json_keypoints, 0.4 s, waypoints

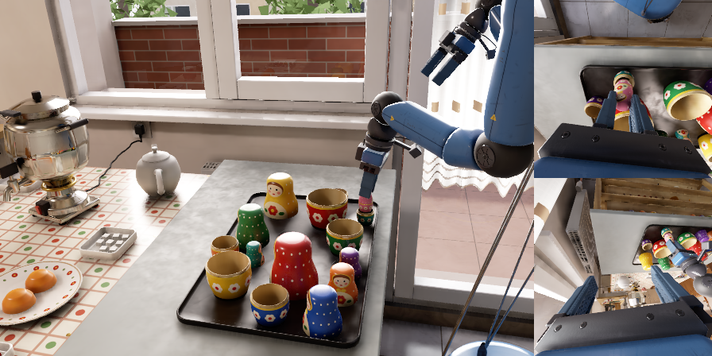R 408 -223 330, 47 39 -79, -64 77 0, 94. L 426 92 103, 18 4 -98, -25 97 0, 26. Base. Camera -122 1113 676, 59 -69 -42, -77 -63 -5
{"right": {"points": [351.5, -270.5, 424.3, 444.6, -267.2, 329.6, 371.6, -179.6, 329.5]}, "left": {"points": [404.2, 87.1, 220.7, 420.5, 114.4, 102.8, 431.8, 70.3, 102.9]}, "base": [0.0, 0.0, 0.000]}

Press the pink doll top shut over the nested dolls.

{"right": {"points": [351.6, -270.3, 424.4, 444.7, -267.0, 329.6, 371.7, -179.4, 329.5]}, "left": {"points": [405.3, 86.7, 189.8, 420.5, 118.7, 71.8, 434.2, 64.9, 72.0]}, "base": [0.1, -0.1, 0.000]}
